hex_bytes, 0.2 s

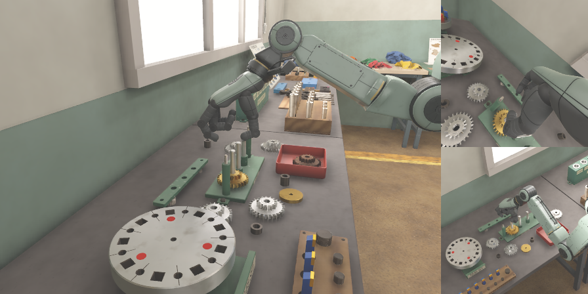R 19 259 692, -1 100 -9, -100 -1 -4, 31, tips 21 22 130, 22 91 131, 8 52 89, -13 48 80. Base. Camera 395, 0 37 93, 100 1 0

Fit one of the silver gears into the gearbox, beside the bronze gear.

9B38AC8D27D47F8882BAC800800800800800800800800800800800800800800800
